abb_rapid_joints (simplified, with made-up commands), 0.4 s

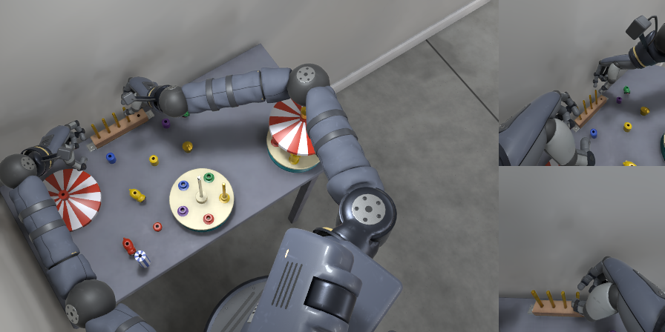R joints 82 37 -99 80 42 -45 112, 722 -174 931, 30 46 -84, 84 -55 0, 7, tips 15 31 125, 15 63 126, 7 44 74, -10 41 66, -21 39 59. L joints 70 3 -38 39 74 -74 -15, 685 -12 988, -31 -33 -89, -73 68 0, 25, tips 16 -19 107, 17 -75 107, 6 -43 74, -10 -40 66, -21 -39 59. Torso joints 709. Base. Camera 104 154 2216, 19 -30 -94, -77 -63 4
T_ROB_R: MoveAbsJ [81.8,37.5,-99.0,80.4,41.7,-44.8,112.3], v10, fine, tool0;
T_ROB_R: g_MoveTo 7.4;
T_ROB_R: Set_thumb [14.9,30.8,124.8];
T_ROB_R: Set_index [15.5,62.8,125.8];
T_ROB_R: Set_middle [6.7,43.5,74.3];
T_ROB_R: Set_ring [-10.2,40.8,65.5];
T_ROB_R: Set_little [-21.2,39.3,59.1];
T_ROB_L: MoveAbsJ [70.2,3.0,-38.3,38.6,73.5,-73.9,-14.9], v10, fine, tool0;
T_ROB_L: g_MoveTo 25.2;
T_ROB_L: Set_thumb [16.1,-18.8,106.8];
T_ROB_L: Set_index [16.6,-74.5,107.4];
T_ROB_L: Set_middle [6.2,-43.5,74.1];
T_ROB_L: Set_ring [-9.7,-40.3,65.7];
T_ROB_L: Set_little [-21.5,-39.3,59.5];
Set_torso [709.3];
Set_base [0.0,0.0,0.0];

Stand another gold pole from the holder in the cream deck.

T_ROB_R: MoveAbsJ [79.5,35.0,-98.4,76.5,39.4,-44.8,114.6], v60, fine, tool0;
T_ROB_R: g_MoveTo 7.7;
T_ROB_R: Set_thumb [15.1,30.8,124.8];
T_ROB_R: Set_index [15.4,62.7,125.7];
T_ROB_R: Set_middle [6.6,43.6,74.0];
T_ROB_R: Set_little [-20.9,39.4,59.2];
T_ROB_L: MoveAbsJ [70.2,3.0,-38.3,38.5,73.6,-74.0,-15.0], v10, fine, tool0;
T_ROB_L: g_MoveTo 25.0;
T_ROB_L: Set_thumb [16.1,-19.6,106.8];
T_ROB_L: Set_index [16.6,-74.4,107.3];
T_ROB_L: Set_middle [6.2,-43.6,73.6];
T_ROB_L: Set_ring [-9.7,-40.5,65.7];
T_ROB_L: Set_little [-21.3,-39.3,59.5];
Set_base [0.1,0.0,0.0];
